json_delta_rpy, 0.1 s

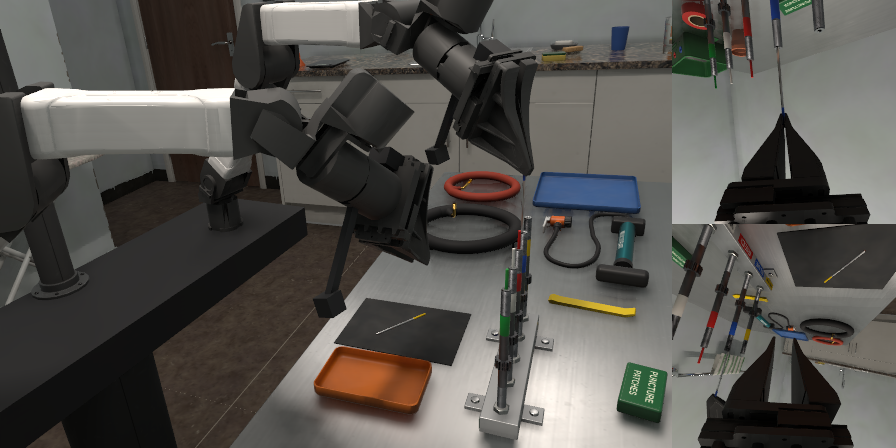R 549 90 149, 29 73 -62, -95 26 -14, 20. L 655 156 251, 78 -42 -46, 47 88 0, 2. Camera 773 -459 449, -47 79 -39, 87 48 -8

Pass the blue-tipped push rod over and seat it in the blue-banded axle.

{"right": {"position": {"x": 0.1, "y": -0.1, "z": -0.3}}, "left": {"position": {"x": 1.0, "y": 0.0, "z": -2.0}, "grip": 0.00}}
